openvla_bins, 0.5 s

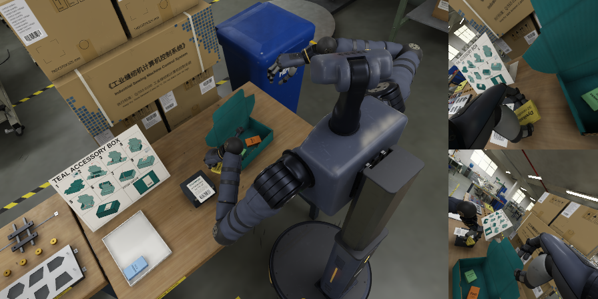R 209 -276 1269, -37 58 73, -93 -20 -32, 25, tips 15 27 124, 24 67 125, 6 67 125, -10 40 66, -22 39 60. L -27 68 1379, 13 60 79, 91 25 -34, 39, tips 14 -18 124, 23 -73 125, 6 -73 125, -10 -42 56, -22 -42 51. Base. Camera 2047, -14 -60 -79

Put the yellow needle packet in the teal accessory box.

128 128 128 128 128 128 68 128 128 128 128 128 128 128 128 128 128 128 128 128 128 128 184 64 174 135 158 168 66 128 128 128 128 128 128 128 128 128 128 128 128 128 128 128 128 128 128
